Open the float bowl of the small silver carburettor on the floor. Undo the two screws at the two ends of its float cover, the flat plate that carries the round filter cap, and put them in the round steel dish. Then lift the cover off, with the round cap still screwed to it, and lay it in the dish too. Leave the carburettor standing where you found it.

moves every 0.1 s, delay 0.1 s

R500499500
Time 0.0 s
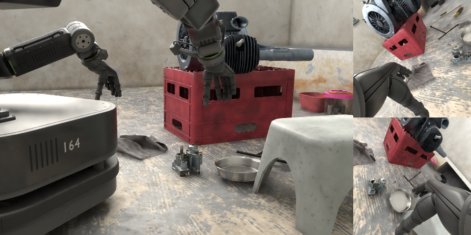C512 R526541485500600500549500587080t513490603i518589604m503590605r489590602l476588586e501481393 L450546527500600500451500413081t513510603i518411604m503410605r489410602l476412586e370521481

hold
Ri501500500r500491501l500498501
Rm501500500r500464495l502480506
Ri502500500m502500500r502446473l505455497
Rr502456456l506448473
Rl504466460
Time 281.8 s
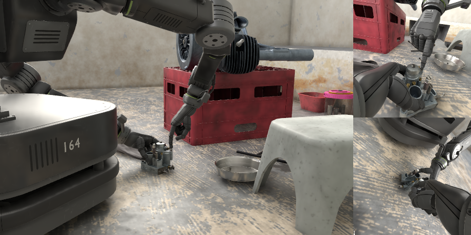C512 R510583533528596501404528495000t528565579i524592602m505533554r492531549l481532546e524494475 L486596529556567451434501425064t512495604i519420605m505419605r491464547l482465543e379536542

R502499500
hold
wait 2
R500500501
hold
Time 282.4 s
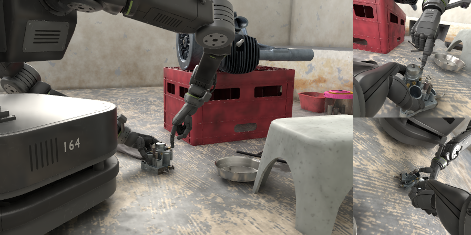C512 R511582533528596501404528495000t528565579i524592602m505533554r492531549l481532546e524494475 L486596529556567451434501425064t512495604i519420605m505419605r491464547l482465543e379536542

R500502501
R500503500
hold
hold
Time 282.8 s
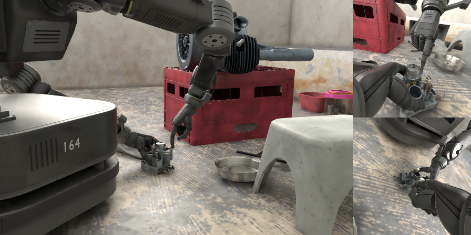C512 R511583533528596501404528495000t528565579i524592602m505533554r492531549l481532546e524494475 L486596529556567451434501425064t512495604i519420605m505419605r491464547l482465543e379536542

hold
R499501499
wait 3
Ri500502499
R499501499
Lt501467495i500511501
hold
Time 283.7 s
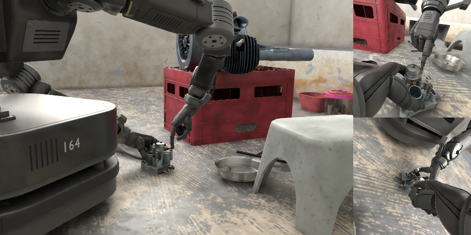C512 R511583533527596501404527495000t528565579i524591602m505533554r492531549l481532546e524495475 L486596529556567451434501425064t512495604i519420605m505419605r491464547l482465543e379536542

Ri501503499
hold
hold
Ri501504499
R499501499
Ri501504498
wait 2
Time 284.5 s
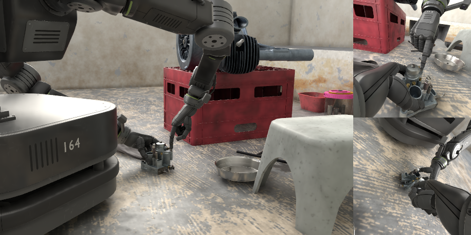C512 R511583533527596501404527495000t528565579i525594601m505533554r492531549l481532546e524495475 L486596529556567451434501425064t512495604i520420605m505419605r491464547l482465543e379536542

hold
R500501500
hold
Lt503467495m500522496
R500501500
hold
Ri500499501
Ri499499501
R500501500500499499500
R499501502500493499500i499498501
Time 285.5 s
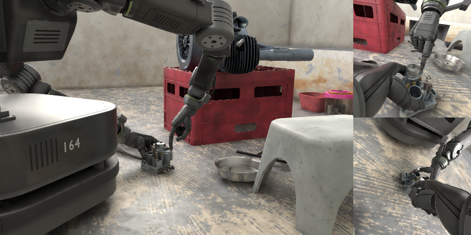C512 R511584533527596501404527495000t528565579i525594601m505533554r492531549l481532546e524495475 L486596529556567451433501425064t512495604i520420605m505419605r491464547l482465543e379536542

R497501505500486499500
R495501509500477499500
R493501512500469499500i500497501e487503522
R492501513500465499500e485502525
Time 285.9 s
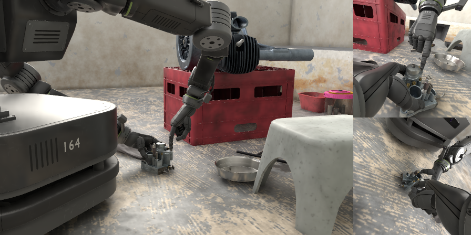C512 R510584535527596505405527482000t528565579i524593602m505533554r492531549l481532546e522496478 L486596529556567451433501425064t512495604i520420605m505419605r491464547l482465543e379536542

R490501513501463499500e485502524
R489501512501463499500e485502522
R488501511501463499500e485501522
R487501509500463499500
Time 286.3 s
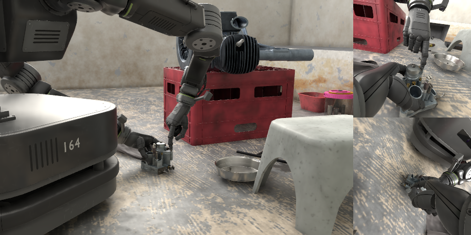C512 R507584539522596515420527446000t528565579i525593602m505533554r492531549l481532546e518496486 L486596529556567451433501425064t512495604i520419605m505419605r491464547l482465543e379536542

R486501508500464499500i499497501e486497519
R490501505501474499500e491497513
Ri499496502
hold
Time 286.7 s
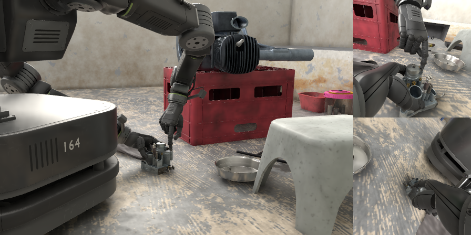C512 R502584542514596522448527419000t528565579i524594601m505533554r492531549l481532546e513496492 L486596529556567451433501425064t513495605i520419605m505419605r491464547l482465543e379536542

Ri499495502
hold
hold
R501499500501503499500
R501497499501506499500
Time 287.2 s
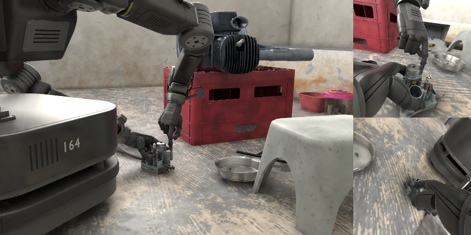C512 R502584542514596523451527417000t528565579i524593602m505533554r492531549l481532546e513495493 L486596529556567451434501425064t513495605i520419605m505419605r491464547l482465543e379536542

R503494498501510499500i500495502
R506491497501516500500
R514491493501534500500
R520493487501554500500i500502499e521495471
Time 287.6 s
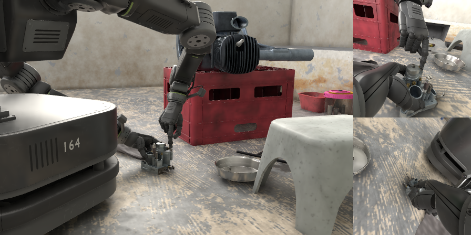C512 R503582542517596522443528422000t528565579i524589603m505533554r492531549l481532546e515494491 L486596529556567451434501425064t513495605i520419605m505419605r491464547l482465543e379536541

R522496479500569500500i500503499e526494461
R519498474500574500500i500503499e527491453
R512499469500576500500e526490449
R505499467501576500500e524485447
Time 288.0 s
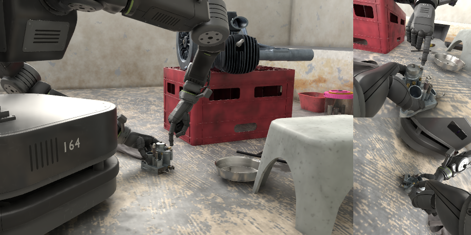C512 R510581535528596506407528478000t528565579i524591603m505533554r492531549l481532546e523492479 L486596529556567451434501425064t512495604i520419605m505419605r491464547l482465543e379536542

R498499467501574501500e519484452
R491499469501572501500e514486457
R484499473501568502500e509498457
R479500477501566502500e504516455
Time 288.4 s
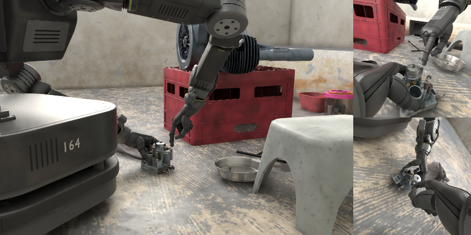C512 R510581524524596483424529557000t528565579i524592602m505533554r492531549l481532546e530487463 L486596529556567451434501425064t512495604i520419605m505419605r491464547l482465543e379536542

R476499482501566501500e499529457
R474499487501568500500
R472499493501571499500
R469501500501574499500
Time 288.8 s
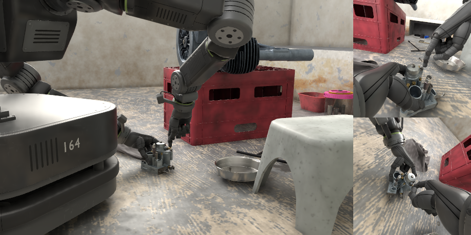C512 R502581516504596471485529595000t528565579i524592602m505533554r492531549l481532546e530493448 L486596529556567451434501425064t512495604i520419605m505419605r491464547l482465543e379536542

R471502504501567499500e490528519
R481502504501545499500e492519518
Re496508512
hold
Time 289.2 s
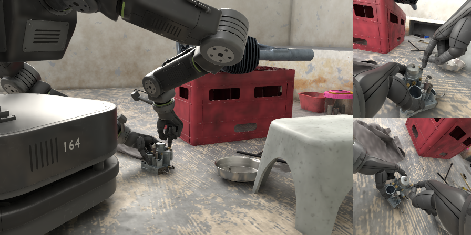C512 R492581517484596477555528579000t528565579i524592602m505533554r492531549l481532546e527503451 L486596529556567451434501425064t512495604i520419605m505419605r491464547l482465543e379536542

hold
R500499500
R500500500500500500500
R500501500
R500504500
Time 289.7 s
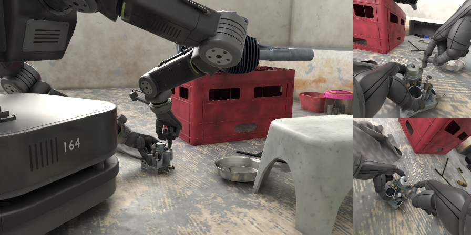C512 R491582517483596478560528575000t528565579i524592602m505533554r492531549l481532546e527503452 L486596529556567451434501425064t512495604i520419605m505419605r491464547l482465543e379536541

R500505500
R500504500
R500502501
Ri501501499
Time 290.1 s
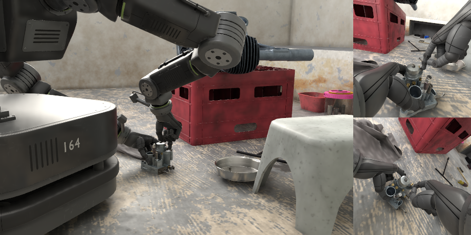C512 R491583517483596478560528575000t528565579i524592602m505533554r492531549l481532546e527504453 L486596529556567451434501425064t512495604i520419605m505419605r491464547l482465543e379536541

R500501501
hold
R500501501i501502499
hold
R500501501
hold
R500502500
hold
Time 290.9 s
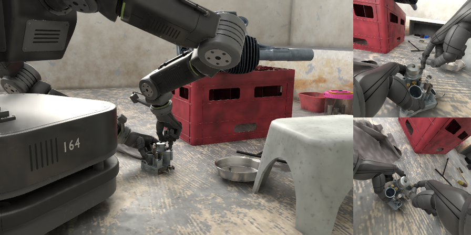C512 R492583518483596479560527575000t528565579i524591602m505533554r492531549l481532546e527504453 L486596529556567451434501425064t513495605i520419605m505419605r491464547l482465543e379536542

hold
R499502499i501502500
hold
Ri501503500
Ri501504499 Lt501467495i500512502m500522497
hold
Ri501501499
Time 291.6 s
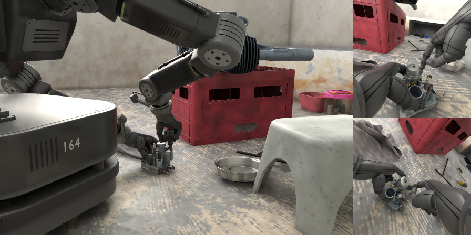C512 R492583518483596479560527576000t528565579i524592603m505533554r492531549l481532546e527504453 L486596529556567451434501425064t513495605i520419605m505419605r491464547l482465543e379536542

R500500499
R499497499499501500500i501502499
R497493500499504500500i501503498
R495491501499509500500i500503499
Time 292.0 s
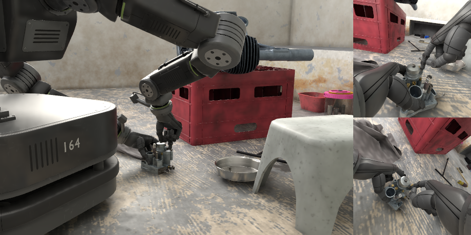C512 R492583517483596479560527575000t528565579i525592602m505533554r492531549l481532546e527504453 L486596529556567451434501425064t513495605i520419605m505419605r491464547l482465543e379536541

R494492501500512500500i499501500
R495495500i499498501
hold
R499498500500501500500
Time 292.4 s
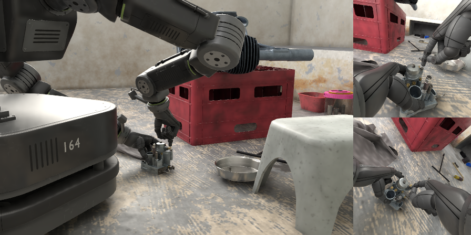C512 R490581518481596481568527568000t528565579i525594602m505533554r492531549l481532546e526505454 L486596529556567451434501425064t512495604i520419605m505419605r491464547l482465543e379536541

R500499500
hold
R500500500500501500500
R499502501500503500500
R499503501500504500500
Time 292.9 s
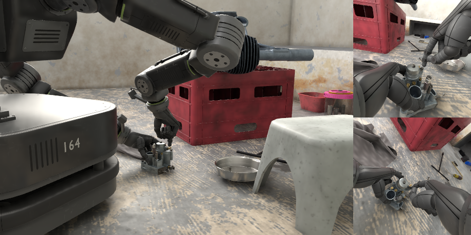C512 R490581518480596481569527567000t528565579i524592602m505533554r492531549l481532546e526505454 L486596529556567451434501425064t512495604i520419605m505419605r491464547l482465543e379536541

R499504501
R500503500
R500502500
hold
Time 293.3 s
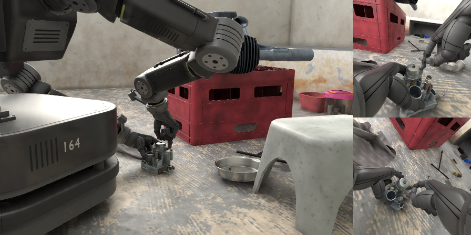C512 R490582518480596481571527565000t528565579i524592602m505533554r492531549l481532546e526506455 L486596529556567451434501425064t512495604i520419605m505419605r491464547l482465543e379536542

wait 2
R500500500
R500501500
R500503500
R499503500
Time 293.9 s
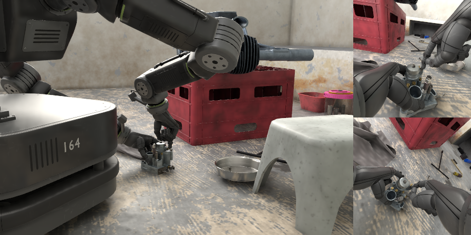C512 R490583518480596481571527565000t528565579i524592602m505533554r492531549l481532546e525506455 L486596529556567451434501425064t512495604i520419605m505419605r491464547l482465543e379536541

R499503500
hold
hold
hold
R500501500
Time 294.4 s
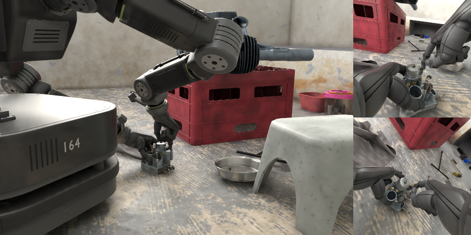C512 R490583518480596482571526565000t528565579i524592602m505533554r492531549l481532546e525507455 L486596529556567451434501425064t512495604i520419605m505419605r491464547l482465543e379536542

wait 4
R500502500i501501499 Lt503467495
hold
hold
hold
R500501500i501500500
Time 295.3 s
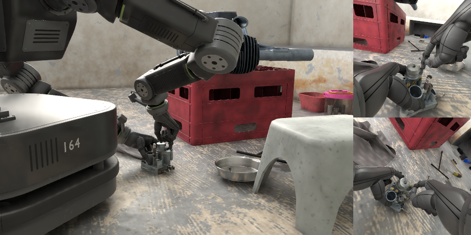C512 R490583519480596482571526565000t528565579i524591602m505533554r492531549l481532546e525507455 L486596529556567451434501425064t513495605i520419605m505419605r491464547l482465543e379536542

hold
Ri502500500
R500501500
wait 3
R500501501i501501500
hold
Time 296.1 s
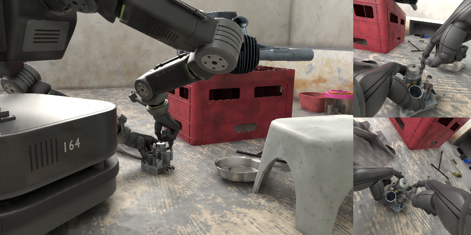C512 R490583519480596482571527565000t528565579i525591602m505533554r492531549l481532546e525507455 L486596529556567451434501425064t513495605i520419605m505419605r491464547l482465543e379536541

Ri500502500
hold
Ri500504500
Ri500504499
hold
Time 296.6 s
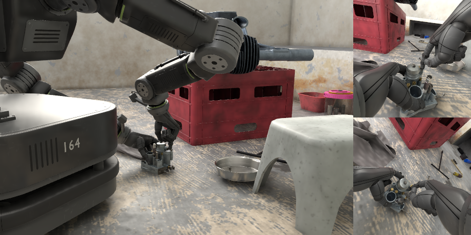C512 R490583519480596482571527565000t528565579i524590603m505533554r492531549l481532546e525507455 L486596529556567451434501425064t513495605i520419605m505419605r491464547l482465543e379536541

R500502499i501505498
R500503499i501506497
Lt501467495
Ri501506497
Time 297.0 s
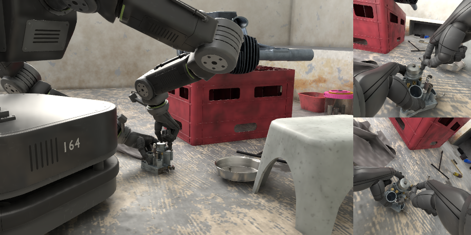C512 R490584519480596482571527565000t528565579i524591604m505533554r492531549l481532546e525507455 L487596529556567451434501425064t513495605i520419605m505419605r491464547l482465543e379536542

Ri501506496
Ri501506496
Ri501506495
R500502499499499501500
R502502498499493500500i501506495
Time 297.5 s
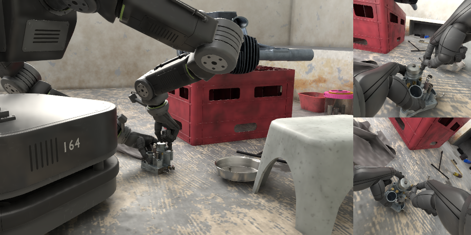C512 R490584519480596482571526565000t528565579i524591603m505533554r492531549l481532546e525507455 L487596529556567451434501425064t513495605i520419605m505419605r491464547l482465543e379536542

R505501496499485500500e505490495
R510500494499474500500i501508496
R515500494499465500500i501508496 Lt500467495
R518500495499460500500i501504499
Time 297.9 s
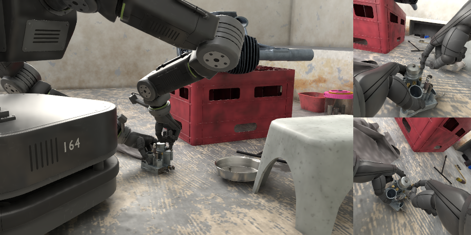C512 R491584518483596479561527575000t528565579i524593600m505533554r492531549l481532546e526504453 L486596529556567451434501425064t513495605i520419605m505419605r491464547l482465543e379536541

R520500497499458500500
R520500500499457500500
R520500502499456501500i501504499e506480501
R519501504500456501500i501507498e505480508
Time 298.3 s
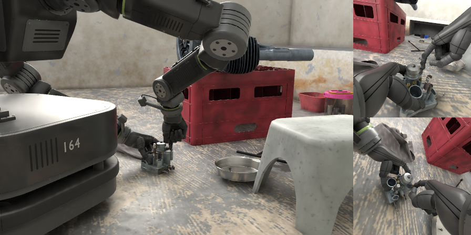C512 R498584516495596473519527594000t528565579i524592601m505533554r492531549l481532546e529498449 L486596529556567451434501425064t513495605i520419605m505419605r491464547l482465543e379536541

R519501506500457500500i501507498
R518501509500457500500i501506498
R517501512499457499500i501504499
R515501514499456499500i500504499
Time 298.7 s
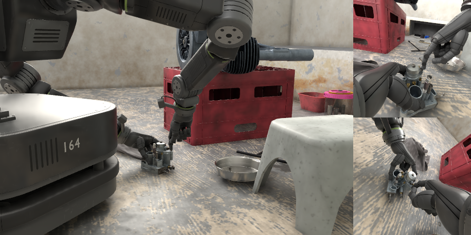C512 R505584518508596475470527592000t528565579i525592601m505533554r492531549l481532546e530492451 L486596529556567451434501425064t513495605i520419605m505419605r491464547l482465543e379536541

R513501516499456499500
R511501517499456499500
R508501518499457499500
R506501519499457499500i498505498
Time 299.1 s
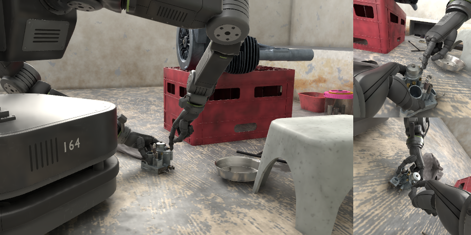C512 R510584523520596482429527565000t528565579i526591602m505533554r492531549l481532546e530491459 L486596529556567451434501425064t513495605i520419605m505419605r491464547l482465543e379536541

R503501519500457499500
R501501520500457499500i497505498
R498501520500457499500e486507535
R495501520500457499500e484506537
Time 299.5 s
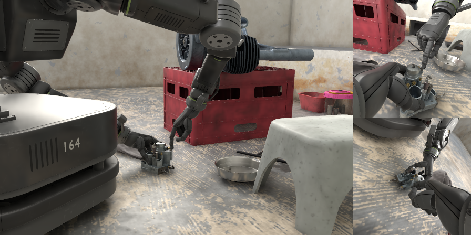C512 R512584529526596494406527522000t528565579i526592602m505533554r492531549l481532546e526495468 L486596529556567451434501425064t512495604i520419605m505419605r491464547l482465543e379536541

R493501519500456498500e483505536
R491501518500456498500i497505498e482505533
R489501517501457499500e482504531
R487502516501457499500
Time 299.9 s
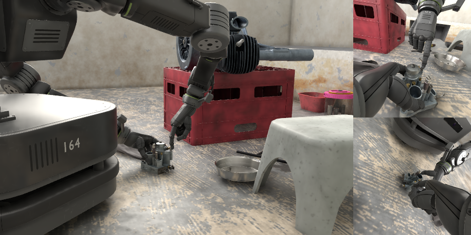C512 R510584536526596507408527473000t528565579i525592602m505533554r492531549l481532546e521497479 L486596529556567451434501425064t512495604i520419605m505419605r491464547l482465543e379536541

R485502514501457499500
R483502512501457499500i497505499e483496527
R483501509501459499500e485493525
R487501506501471499500
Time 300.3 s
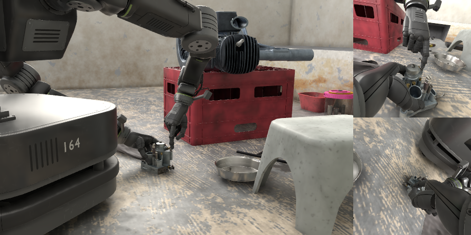C512 R505584541519596519432527431000t528565579i524592602m505533554r492531549l481532546e515497489 L486596529556567451434501425064t512495604i520419605m505419605r491464547l482465543e379536541

Ri498506497
Ri498504498
hold
Ri498505498
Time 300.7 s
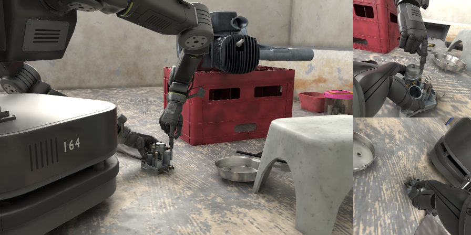C512 R502583543513596523452527416000t528565579i523593602m505533554r492531549l481532546e513495493 L486596529556567451434501425064t512495604i520419605m505419605r491464547l482465543e379536541

Ri499505498
R501501499501503500500
R502499499501506500500i499505497
R504495498501510500500
R506492497500516499500
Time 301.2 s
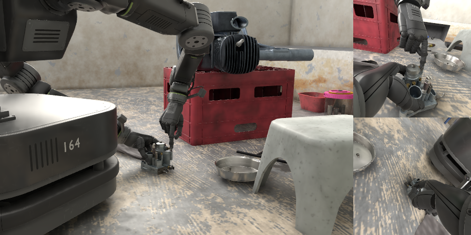C512 R503583543514596523449527418000t528565579i523594601m505533554r492531549l481532546e513495493 L486596529556567451434501425064t511495604i520419605m505419605r491464547l482465543e379536541

R512492492500532499500i500502499
R516494488500548500500i501496502e518496476
R519496482501561500500e524495465
R518498477501565500500i501496502e526493458
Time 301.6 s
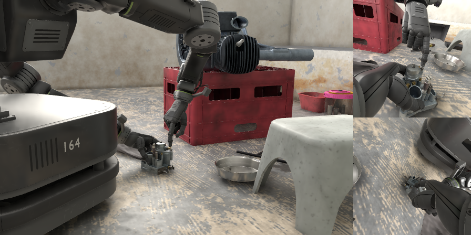C512 R507581540523596516422528444000t528565579i523595601m505533554r492531549l481532546e517494488 L486596529556567451433501425064t511495604i520419605m505419605r491464547l482465543e379536542

R513498474501567500500e526492453 Lt503467495i499512501
R508499472501567501500e523490452
R502499471501567501500e520486452
R497499470500567501500
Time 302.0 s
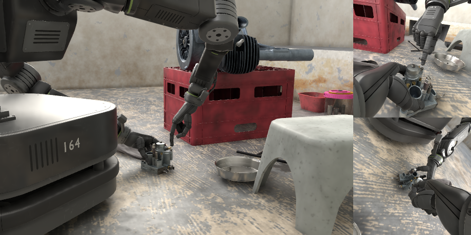C512 R512581530528596495406529516000t528565579i524593602m505533554r492531549l481532546e526491473 L486596529556567451433501425064t512495604i520419605m505419605r491464547l482465543e379536542

R491499472500566501500
R484499474500566501500e508498461
R479499477501566501500e504512459
R475499482501567501500e500522463
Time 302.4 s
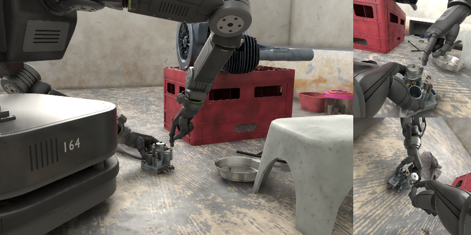C512 R508581520517596477444529578000t528565579i524592602m505533554r492531549l481532546e531486459 L486596529556567451433501425064t512495604i520419605m505419605r491464547l482465543e379536542

R474499488501568500500e497524476
R473499493501568500500e495524490
R472501499501568499500
R473502504502564499500
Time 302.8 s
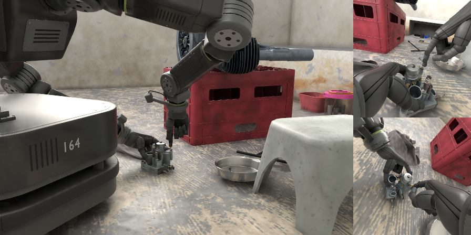C512 R498581516495596472516529594000t528565579i524592602m505533554r492531549l481532546e530494449 L486596529556567451433501425064t512495604i520419605m505419605r491464547l482465543e379536541

R480502505501546499500 Lt504467495
hold
hold
hold
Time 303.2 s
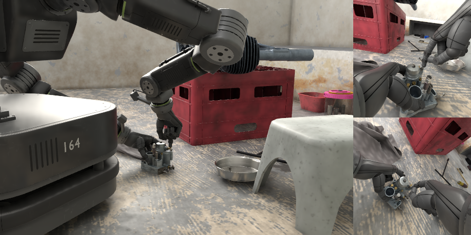C512 R492582517483596478559528576000t528565579i524592602m505533554r492531549l481532546e527502453 L486596529556567451433501425064t513495604i520419605m505419605r491464547l482465543e379536542

hold
R500501500
R500503499
R499505499
R499505499
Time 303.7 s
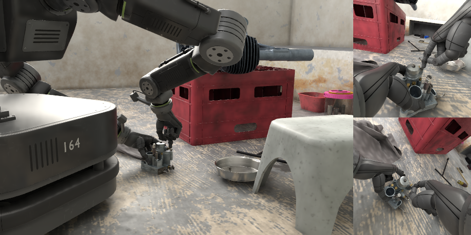C512 R492582517483596478559528575000t528565579i524592602m505533554r492531549l481532546e527502453 L486596529556567451433501425064t513495605i520419605m505419605r491464547l482465543e379536542

R500503500
hold
R500502501
hold
R500502501
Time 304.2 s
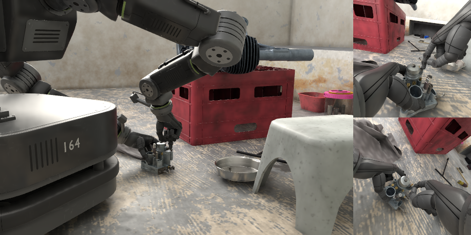C512 R492583517483596479560527576000t528565579i523592602m505533554r492531549l481532546e527503453 L486596529556567451433501425064t513495605i520419605m505419605r491464547l482465543e379536542

Ri502501499
Lt501467495
R500502500
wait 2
Ri502503499
R499502499
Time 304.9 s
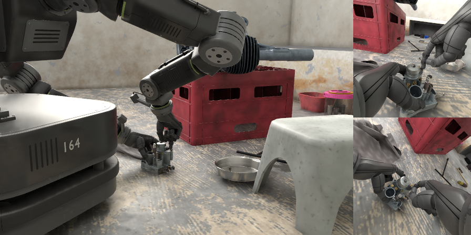C512 R492583518484596479560527576000t528565579i523590602m505533554r492531549l481532546e527503454 L486596529556567451434501425064t513495605i520419605m505419605r491464547l482465543e379536541

Ri502503499
hold
Ri501502500 Lt500467495
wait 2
R503501498500493500500i501503499
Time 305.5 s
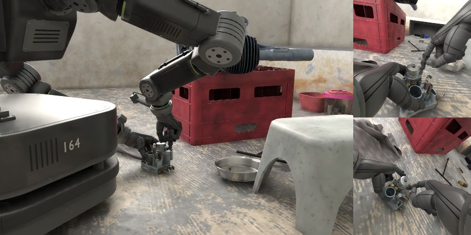C512 R492583517483596479560527576000t528565579i525591602m505533554r492531549l481532546e527503454 L486596529556567451434501425064t513495605i519419605m505419605r491464547l482465543e379536541

R506502497499486500500
R511502496499475500500
R514501496499466500500i501504498e507482491
R517501497499461500500i500504498
